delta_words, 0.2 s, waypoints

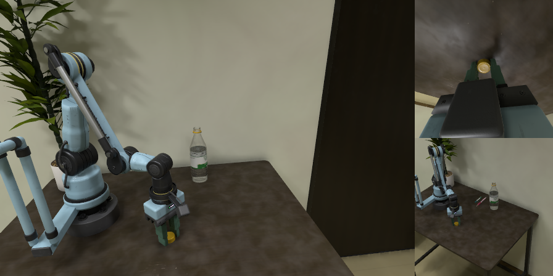R -122 481 509, 0 100 0, 65 0 76, 30. Camera 494, -1 37 93, 100 4 0

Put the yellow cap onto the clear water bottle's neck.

R right 0 close 30
